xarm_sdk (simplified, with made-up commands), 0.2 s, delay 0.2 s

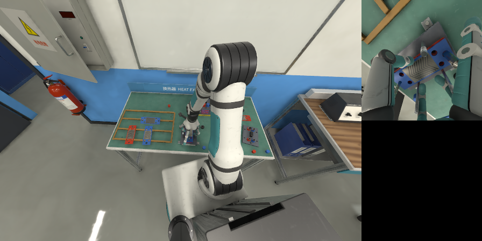R 428 -23 55, 1 2 -100, -34 -94 -2, 64, tips 0 -40 142, 110 -36 132, 22 33 143, -22 33 143, -111 -36 131. Base. Camera 12 167 828, 56 -16 -82, -27 -96 0
arm.set_servo_cartesian([428.0, -22.6, 54.7, -178.8, 0.1, -19.7])
arm.set_gripper_position(342)
arm.move_thumb(0.0, -39.6, 142.1)
arm.move_index(110.2, -35.9, 131.6)
arm.move_middle(22.4, 33.0, 142.6)
arm.move_ring(-22.1, 33.3, 142.9)
arm.move_little(-110.8, -36.0, 131.2)
base.move(0.0, 0.0, 0.0)

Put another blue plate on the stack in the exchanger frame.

arm.set_servo_cartesian([427.5, -24.3, 116.8, -179.0, 0.1, -19.8])
arm.set_gripper_position(189)
arm.move_thumb(0.0, -23.5, 134.8)
arm.move_index(105.2, -34.2, 135.6)
arm.move_middle(15.2, 21.5, 137.7)
arm.move_ring(-15.8, 21.3, 138.2)
arm.move_little(-104.0, -34.1, 136.9)
